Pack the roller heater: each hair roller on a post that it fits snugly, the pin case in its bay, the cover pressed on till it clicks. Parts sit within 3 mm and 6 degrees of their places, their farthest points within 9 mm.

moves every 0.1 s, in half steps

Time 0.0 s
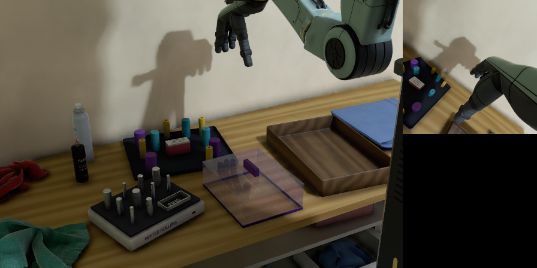C525 R521609591500600500454500589115t519487648i527625649m505626650r484626645e572577491

hold
B497500505
B490500518
B483500532
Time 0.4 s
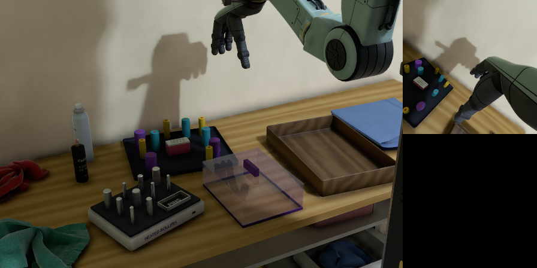C525 R518609587500600499451500587115t519487648i527625649m505626650r484626645e572577489

R500496494 B479499539
B479499537
B485500525
hold
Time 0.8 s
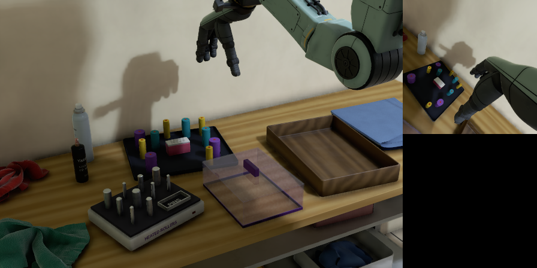C525 R510608572500600500443500582115t519487648i527625649m505626650r484626645e573577480

R500504508
hold
hold
hold
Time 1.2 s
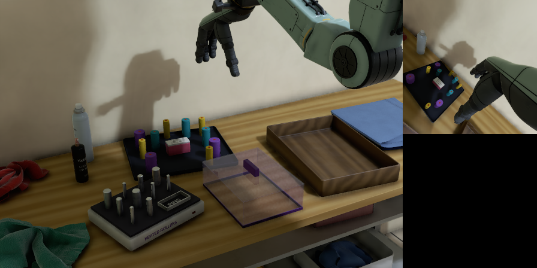C525 R510609573500600500443500582115t519487648i527625649m505626650r484626645e573577480

hold
hold
hold
hold
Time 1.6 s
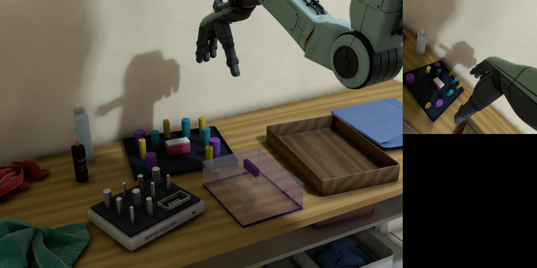C525 R510609573500600500443500582115t519487648i527625649m505626650r484626645e573577480

hold
hold
Ri501500500r500496501
Ri502500500m501500500r499473498
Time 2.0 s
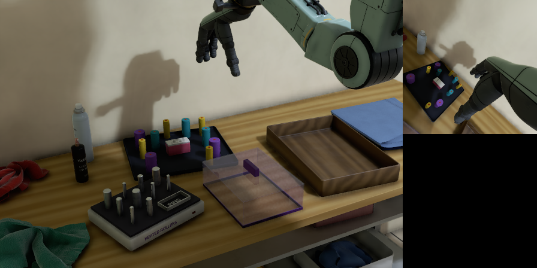C525 R510609573500600500443500582115t519487648i528625649m505626650r484624646e573577480

Ri503500500m502500500r501432476
Rm503500500r503429446
Rr504454439
Rr502487457
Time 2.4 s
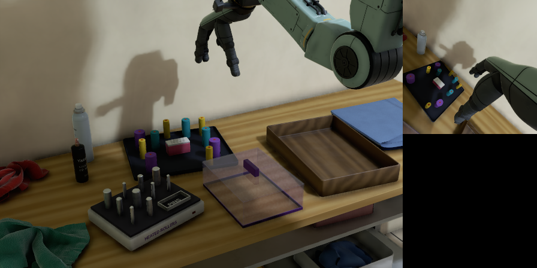C525 R510609573500600500443500582115t519487647i530625649m508626650r486549598e573577480

Rr500501485
Rr500500495
R494500496t500502501i500495501m500498500
R475500484t500506501i500492501m500494500
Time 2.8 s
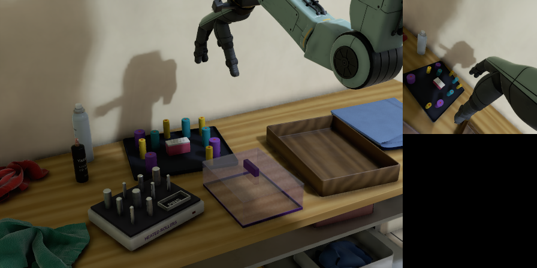C525 R510609573500600500443500582115t519487648i530624649m508625650r487549581e573577480

R450500471t500509501i500489500m500491500
R428500458500502500500t500511501i500490500m500489500
R417500449t500509501i500490500m500489500
R413500447500502500500t500506500i501490500m500489500
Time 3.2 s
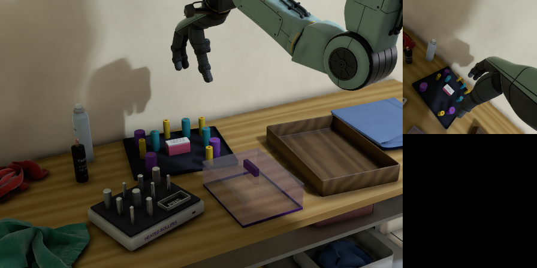C525 R493609562501600500444500583091t520500651i530609650m508612650r487548580e570576479

R411502446t500504499i501489500m500489500
R413508447500502502500t500503498i500489500m500489500
R415518449t500506499i500489500m500489500
R423536453500502502500t500508500i500489500m500489500
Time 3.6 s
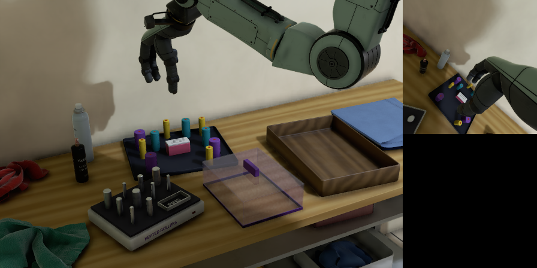C525 R476611552500600500445500584074t520504649i531597650m508600650r487548580e563575480

R436550460t500510500i500490500m500489500
R463552476t500511500i500495500m500494500
R485544491t500511500i500496500m500495500
R498524498t500511500m500496500
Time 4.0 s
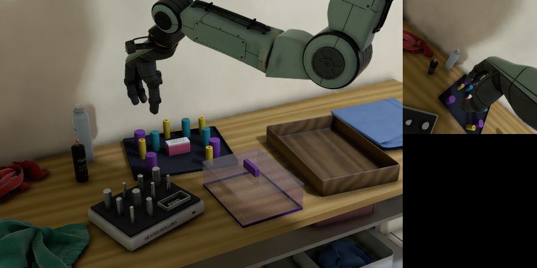C525 R467622546500600500446500584050t520518649i531587650m508589650r487548580e560575479

Rt500501500m500499500
R502500500t500509499i499494499m500494499r500500498
Rt500501500i500501500m500499500r500500499
R500502500t500505500i500501500r500500501
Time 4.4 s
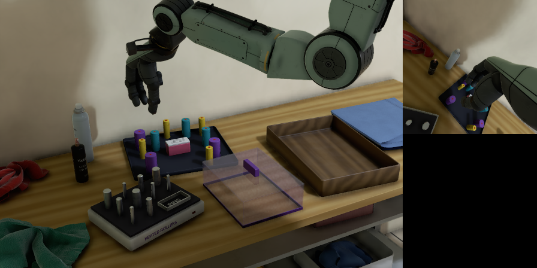C525 R467622546500600500446500584041t520524648i530584650m508585650r487548579e561575479

R500510502t500501500r500500501e498510500
R500524500e498524500
R500538500e500536500
R500548500e500540500
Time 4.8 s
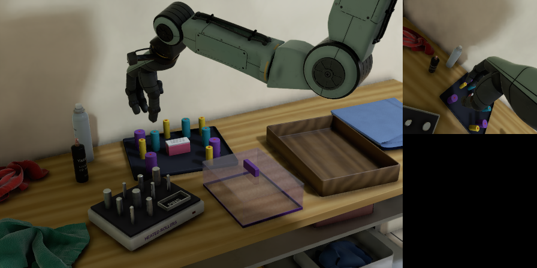C525 R467629546500600500446500584041t520526648i531586650m508586650r487548580e561580479

R500550500e500540500
R500542500e500540500
R500538500e500540500
R500538500e498540500
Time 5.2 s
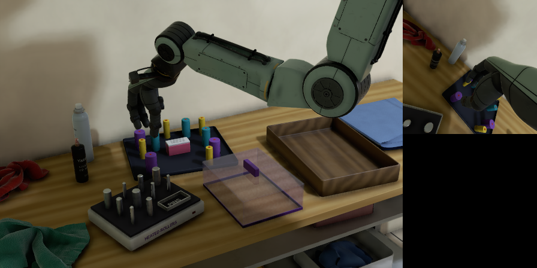C525 R467639546500600500446500584041t520526648i531586650m508586650r487548580e561588479

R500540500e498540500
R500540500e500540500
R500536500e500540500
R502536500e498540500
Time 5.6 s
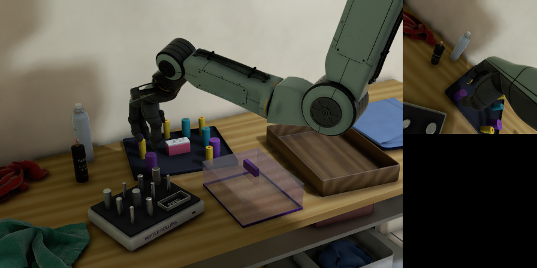C525 R467647546500600500446500584041t520526648i531586650m508586650r487548580e561597479

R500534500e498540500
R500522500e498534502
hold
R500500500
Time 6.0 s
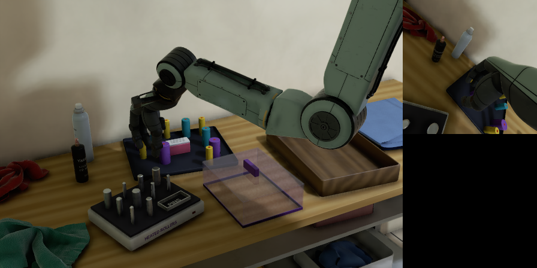C525 R467651546500600500446500584041t520526648i531586650m508586650r487548580e561604479

hold
hold
hold
R505488510500494500500
R513474521500484500500
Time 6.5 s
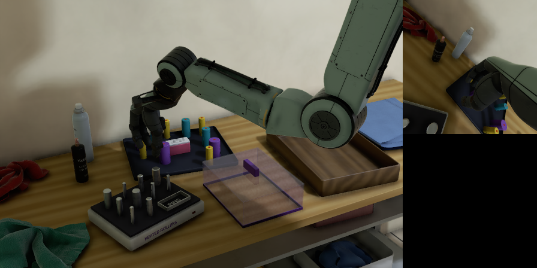C525 R467650547500600500444500583041t520526648i531586650m508586650r487548580e561604479

R520476533500476500500
R523488544500472498500
R525502548500472498500
R525510546500472500500
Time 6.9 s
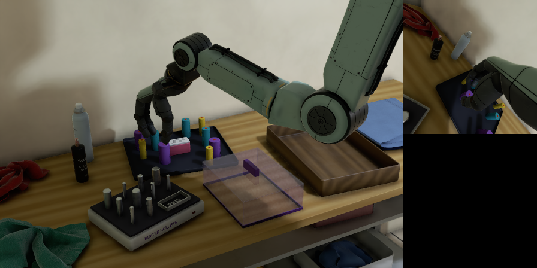C525 R472647556501600500429500570041t520526648i531586650m508586650r487548580e562603483

R518520533500478500500
R511526521500486500500
R506520508
hold
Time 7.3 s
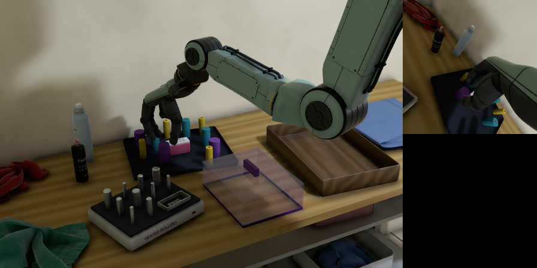C525 R475652561501600500421501561041t520526648i531586650m508586650r487548580e562603486

R500500498500500500500
hold
R500502500t500501500i500498500m500498500
R500514500t500504500i500495500m500495500
R498526498
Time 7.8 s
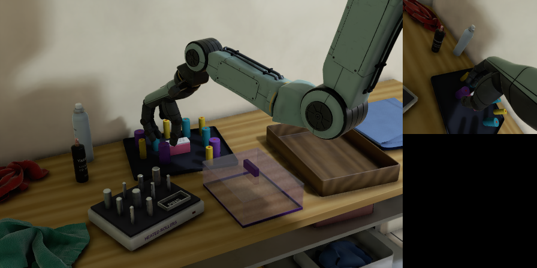C525 R475653561501600500421501561038t520527648i531584650m508584650r487548580e562603486

R498530498t499504500i500495500m500495500
R500526498t499503500i500495500m500495500
R500516500t500503500i500495500m500495500
Rt500503500i500495500m500495500
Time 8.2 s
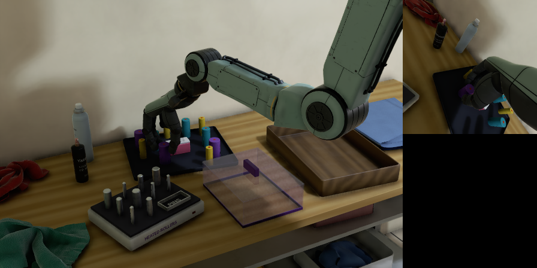C525 R475658560501600500421501561027t519531648i531578650m508578650r487548580e562603485

Rt500504500i500495500m500495500
Rt500504500i500495500m500495500
Rt500499500i500495500m500499500
Rt500505499i500498499m500498499
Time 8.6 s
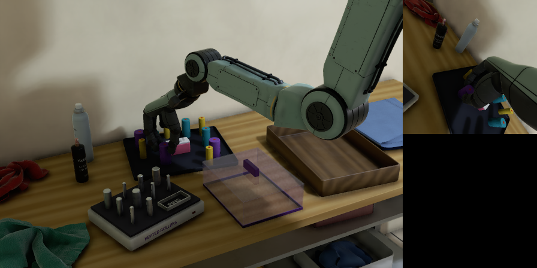C525 R475658560501600500421500561022t519532649i531573650m508574650r487548580e562603485

R500496500t501515496i499494498m500494497r500500497
R500476500t503525492i498491496m499490495r500500496
R500450500t503526492i498489496m499488495
R500424498i498488496m499487495r500500496
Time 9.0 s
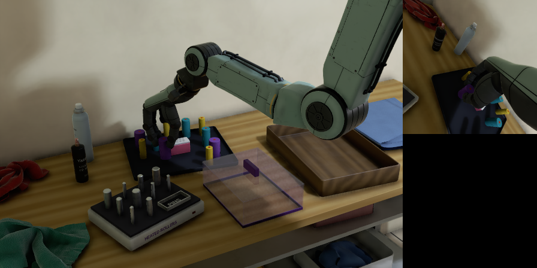C525 R475653560500600500421500561018t520536648i531573650m508574650r487548576e562603485

R498408492i498487496
R488414469r500500497
R475432442r500501497
R467456422
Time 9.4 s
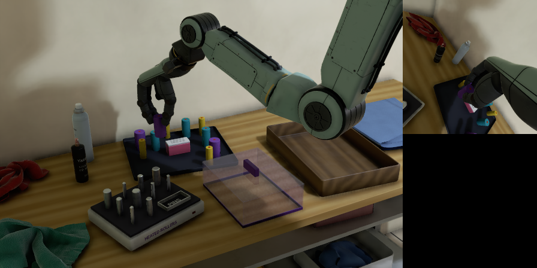C525 R472635554500600500421500561018t520535648i531572650m507573650r487549573e561603485

R463474412r500501497
R462486407
R462492407r500501497
R462498407
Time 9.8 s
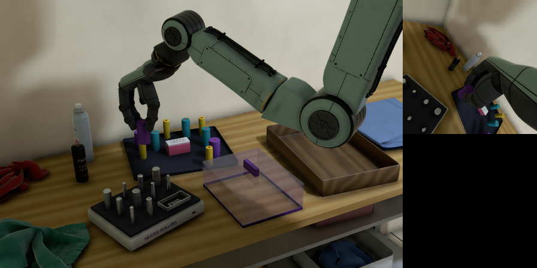C525 R464631534501600500421500561018t520535648i531572650m507573650r487550569e560604478

R462500407
R462502405r500501499
R462502405
R461504409
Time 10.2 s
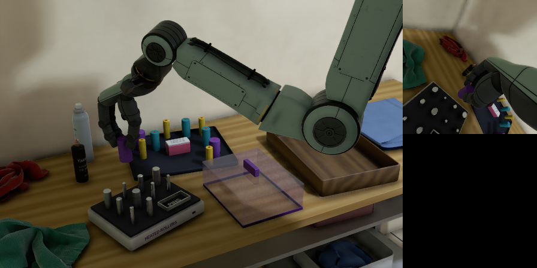C525 R456631513501600501421500561018t520535648i531572650m507573650r487551568e559604473

R463508414
R472514432
R481518455
R491512477
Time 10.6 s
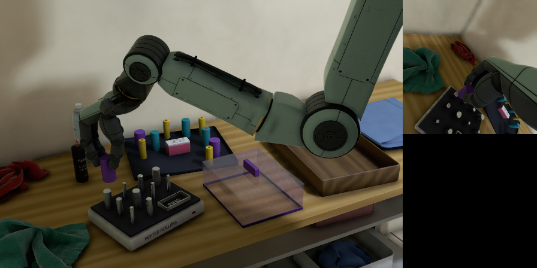C525 R450634498501600500421500561018t520535648i531572650m507573650r487551568e557604470

hold
hold
hold
R496514502
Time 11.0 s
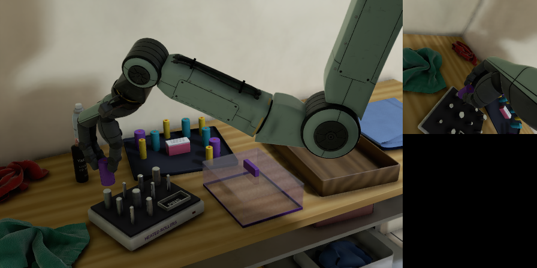C525 R449635497501600500421500561018t520535648i531572650m507573650r487551568e557604470

R492526502
R494528502
R498524500
R502522498
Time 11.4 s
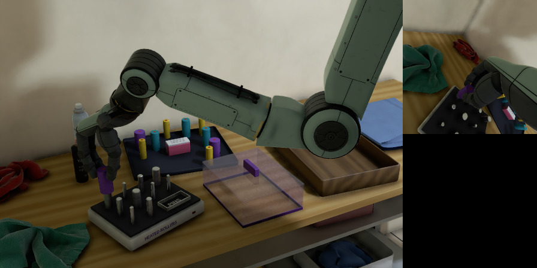C525 R448640497501600500421501561018t520535648i531572650m507573650r487551568e557604470

R504518498
R504514498
hold
hold
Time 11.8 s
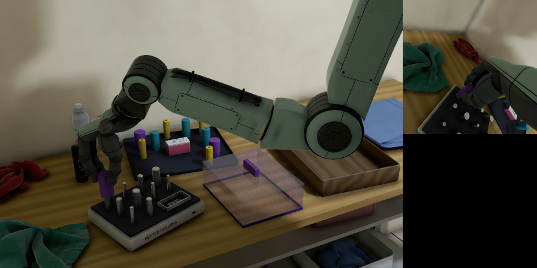C525 R448642497500600500421500561018t520535648i531572650m507573650r487551568e558604470

hold
R500502500t502518495i498490497m500491496
Rt500506499i499497499m500497499
R500500500t500499500i500501500m500501500
R502494500
R500472500i500501500m500501500
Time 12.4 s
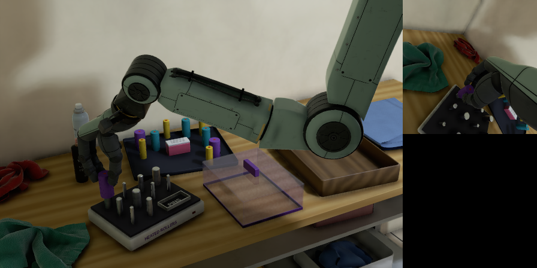C525 R449642497501600500421500561022t519533649i531574650m508575650r487551568e558604470

R500450500t500500499i500501500
R500460500t500498500i500503500m500502500
Rt500497500i500506500m500505500r500499503
R500500500m500505500r500498507
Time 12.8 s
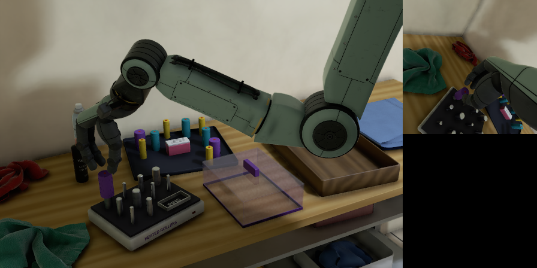C525 R449635497500600500421500561026t519532648i531577650m508577650r487551568e556604470

Rt500500501r500497508
Rt500502501i500497500m501497500r500498509
R498500502t500505501i500494500m501495500
R498502504t500507500m500494500
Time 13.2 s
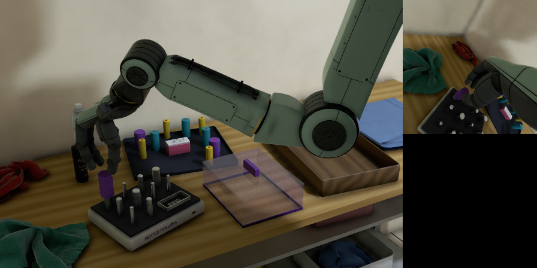C525 R448635497501600500421500561025t519533649i531577650m508577650r487548578e556603470

R498502504t500507500i500494500m500494500
R500502502t500506500i500494500m500494500
R500502500t500506500i500494500m500494500
Rt500506500i499494500m500494500
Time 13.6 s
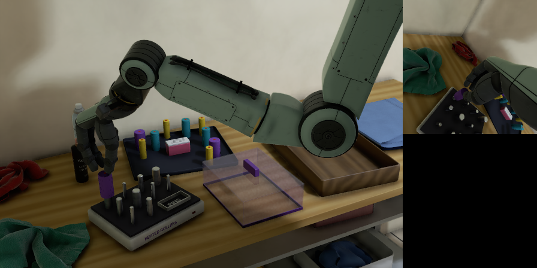C525 R448636498501600500421500561010t520540649i531570650m508570650r487548579e556603470

R500502500t500506500i499494500m500494500
Rt500506500i500494500m500494500
R500504500t500506499i500495499
Rt500505499m500497499
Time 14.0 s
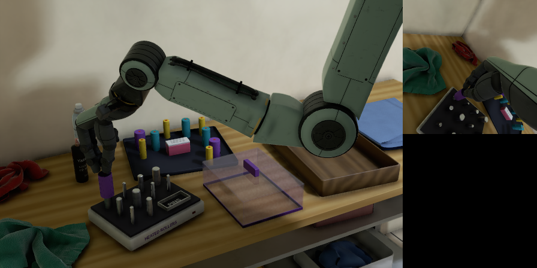C525 R448636498500600500421500561000t520548649i531563650m508563650r487548579e556603470

Rt501512496i499494498m499494497r500501498
R502504500t502520492i498490496m499490495r500500496
R502514500t502521492i497489496m499490495
R502526500t501512495i498494497m500494497r500500497
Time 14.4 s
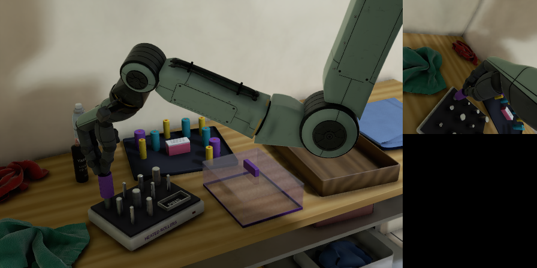C525 R448637498500600500421500561000t520552648i531561650m508560649r487548576e556604470

R504538500t501511496i498495498r500500497
R504546500t502518493i498491497m499492496r500500497
R504548500t503523490i497489495m498490494r500501497
R502546500i497489495r500501497
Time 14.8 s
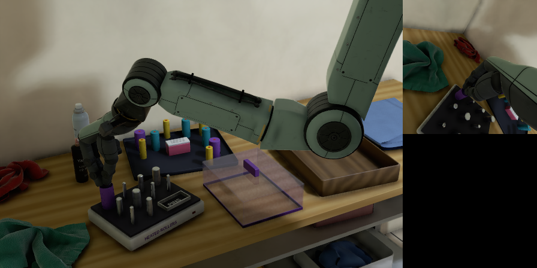C525 R448644498500600500421500561000t520552648i531561650m508560649r487548573e558604470

R504536498t503520492i497491496m499491495r500501497
Rt503522491i497490496m500490495r500501497
hold
Rr500501498
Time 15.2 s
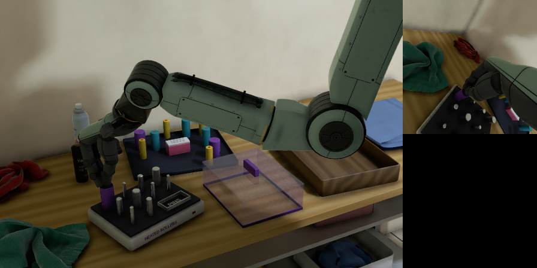C525 R448644498499600500421499561000t519553647i530560649m507560649r487550569e558604470

R504532498t504521491r500501499
R504510500t503510495i499499498m500498497r500500502
R508488504t501489501i501513501m501513501r500499506
R528470530t500474502i502524502m501519501r500500508
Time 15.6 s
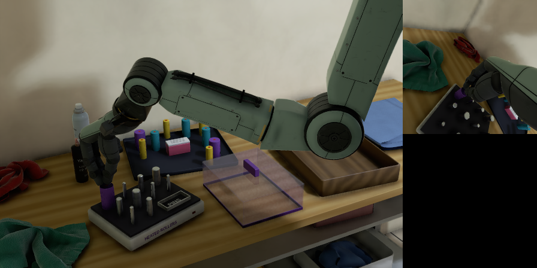C525 R449643499500600500421501561000t520550647i531566650m508566649r487550572e559604470

R551462555t500473502i500521501m501523502r500499507
R566474570t500482501i499515500r500499506
R567490576m500508500r500498504
R567500576
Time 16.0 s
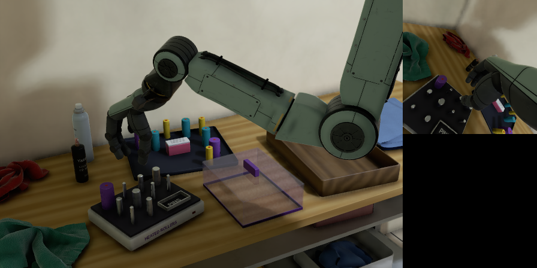C525 R463638515500600500421500561040t520527649i530586650m508585650r487548579e566606471

R567500576
R567500576
R567500576
R567502576
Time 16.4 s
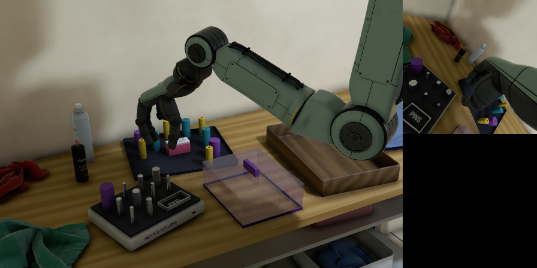C525 R478638531500600499421500561040t520526649i530586650m508586650r487548580e573606472

R567502576
R567504576
R567508576
R567512576
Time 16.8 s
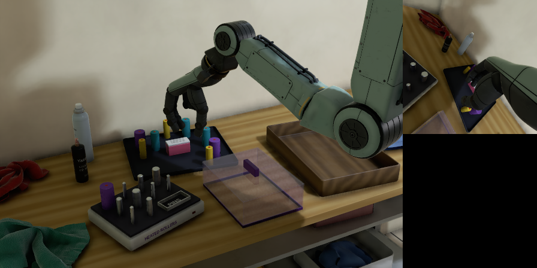C525 R491639546500600499421500561040t520526649i530586650m508586650r487548580e575606473

R568518574
R564532570
R556542562
R535546542
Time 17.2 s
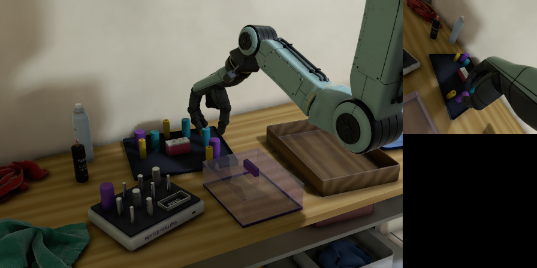C525 R506647563500600499421501561040t520526649i530586650m508586650r487548580e576606476

R517544521
R506528506
hold
hold
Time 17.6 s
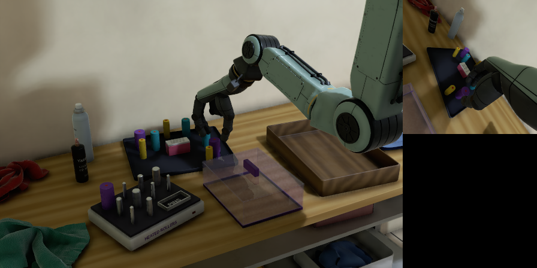C525 R507652565500600500421501561040t520526649i530586650m508586650r487548580e576606476

hold
R500512500t500503500i500497500m500498500
R498526500t500506500i500494500m500495500
R498532498t500506500m500495500
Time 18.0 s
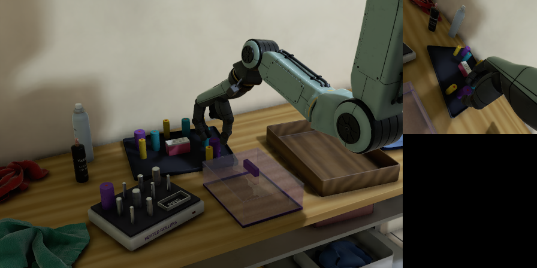C525 R507655565501600500421501561033t520530649i530582650m508583650r487548580e576606476

R500528498t500506500i500494500m500495500
R500516500t500505500i500494500m500495500
Rt500505500i500494500m500495500
Rt499505500i500494500m500495500
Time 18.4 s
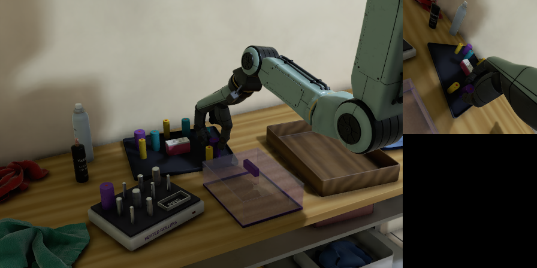C525 R507658565501600500421501561023t520535649i530576650m508578650r487548580e576606476

Rt499500500m500500499
Rt500510497i500495498m500496498r500500499
Rt502520493i499492496m499491496r500500496
R502496500t503521494i499492497
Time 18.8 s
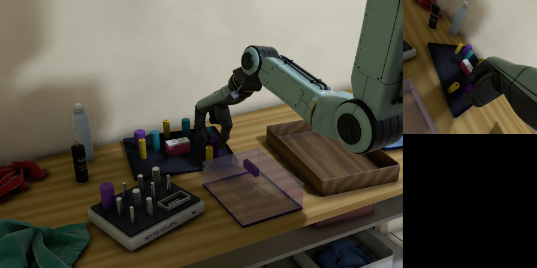C525 R507658565501600500421501561019t519537648i531574650m508577650r487548577e576606476

R500476500t502518495r500500496
R500450500m500490497r500500497
R498424500r500500497
R496410494t502518494i498491497m500490496r500500497
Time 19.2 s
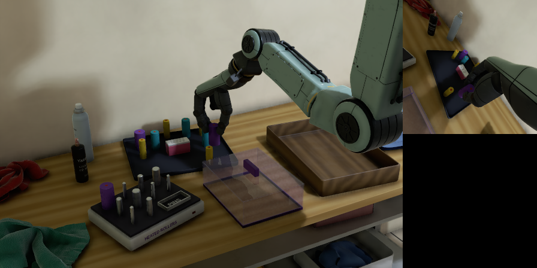C525 R507646564500600500421500561019t520537649i531574650m508577650r487548573e576606476

R480416473t502521493i498490496m499489495r500501497
R463434450t503523492i498488496m499487495r500501497
R448456433t503524492r500501497
R443474424r500501497
